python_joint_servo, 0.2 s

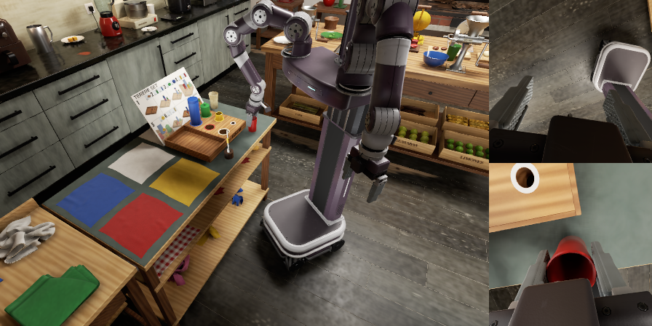R joints 45 74 37 101 3 -43 8, 206 -342 68, 10 -15 -98, -82 -57 0, 53. L joints 56 9 58 81 0 32 -56, 261 485 336, 0 0 -100, 0 -100 0, 94. Torso joints 901. Base. Camera 799 868 931, -31 -69 -66, -91 42 -2
right.servo_j([0.778, 1.294, 0.649, 1.769, 0.051, -0.748, 0.143])
right.gripper.move(0.053)
left.servo_j([0.977, 0.154, 1.004, 1.419, -0.001, 0.566, -0.976])
left.gripper.move(0.094)
torso.move(0.901)
base.move(0.000, 0.000, 0.000)

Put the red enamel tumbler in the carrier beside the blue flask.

right.servo_j([0.775, 1.203, 0.661, 1.853, 0.052, -0.752, 0.146])
right.gripper.move(0.048)
